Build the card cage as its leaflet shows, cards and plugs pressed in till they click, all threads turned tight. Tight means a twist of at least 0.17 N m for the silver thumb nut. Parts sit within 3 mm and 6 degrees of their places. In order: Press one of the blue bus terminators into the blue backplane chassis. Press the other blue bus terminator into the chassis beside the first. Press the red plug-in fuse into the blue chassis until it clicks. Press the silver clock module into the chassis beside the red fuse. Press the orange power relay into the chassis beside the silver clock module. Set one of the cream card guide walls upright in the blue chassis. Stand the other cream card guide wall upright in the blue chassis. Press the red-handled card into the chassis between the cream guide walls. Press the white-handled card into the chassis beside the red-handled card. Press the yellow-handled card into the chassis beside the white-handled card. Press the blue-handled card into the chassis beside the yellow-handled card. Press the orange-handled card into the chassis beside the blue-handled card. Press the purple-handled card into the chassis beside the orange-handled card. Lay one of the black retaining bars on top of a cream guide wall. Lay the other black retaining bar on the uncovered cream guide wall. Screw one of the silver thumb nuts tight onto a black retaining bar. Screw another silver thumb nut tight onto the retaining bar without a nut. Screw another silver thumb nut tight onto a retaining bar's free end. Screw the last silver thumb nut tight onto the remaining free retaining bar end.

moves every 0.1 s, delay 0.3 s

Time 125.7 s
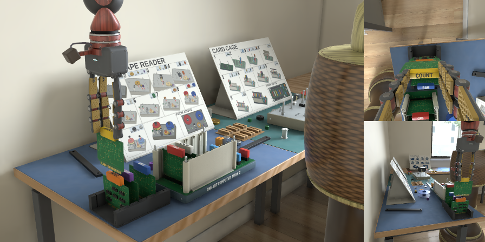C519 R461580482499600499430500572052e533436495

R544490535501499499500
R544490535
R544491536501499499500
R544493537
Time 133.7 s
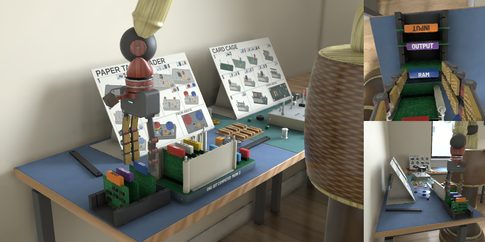C519 R475609496499600499431500572065e527447502

hold
R501498500500500500460
R501498500500500500460
R501498500500500500460
hold
R502498500500500500460
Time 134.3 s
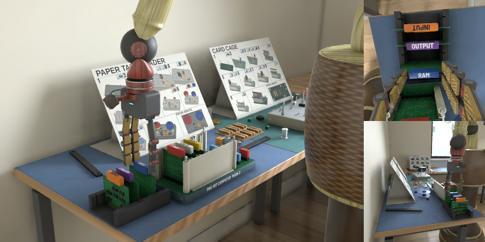C519 R475609496499600499431500572065e527448502

R502498500500500500460
R501498500500500500490
R501498500500500500490
R501498500500500500490
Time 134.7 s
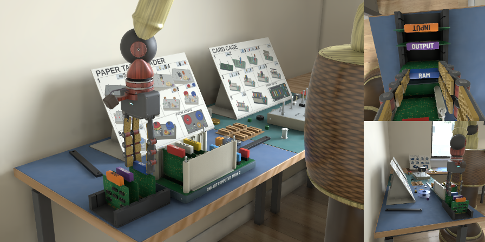C519 R475609496500600499431500572053e527448502

hold
R502496500
R502487500
R502475501
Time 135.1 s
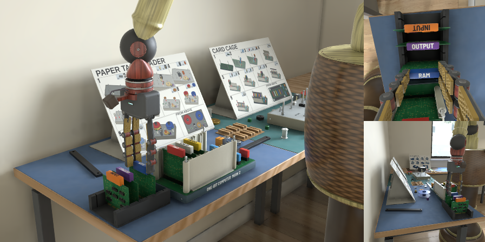C519 R475609496500600499431500572052e527448502

R501461501
R502451501
R507445504
R515446510
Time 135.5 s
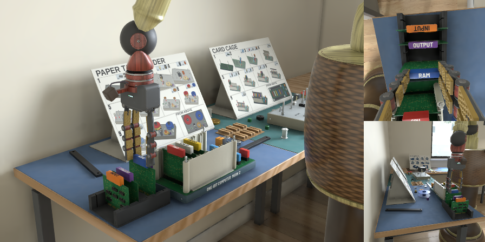C519 R475601496499600499431500572052e530441503

R525452518500499500500
R534461525500498500500
R541476531500498499500
R545489536
